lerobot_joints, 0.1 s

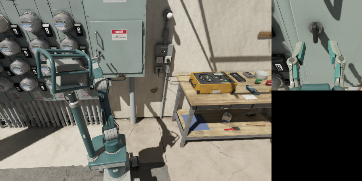R joints -12 18 75 78 -17 -78, 719 88 457, 100 -8 0, -8 -100 0, 35. Base. Camera -704 -114 995, 81 -10 -58, -13 -99 -1
{"j1.pos": -11.7, "j2.pos": 18.1, "j3.pos": 75.4, "j4.pos": 77.9, "j5.pos": -16.8, "j6.pos": -77.5, "grip.pos": 50, "forward.pos": 0.0, "left.pos": 0.0, "turn_left.pos": 0.0}

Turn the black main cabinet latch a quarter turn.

{"j1.pos": -11.5, "j2.pos": 20.7, "j3.pos": 71.6, "j4.pos": 81.9, "j5.pos": -16.4, "j6.pos": -81.1, "grip.pos": 50, "forward.pos": 0.0, "left.pos": 0.1, "turn_left.pos": 0.0}
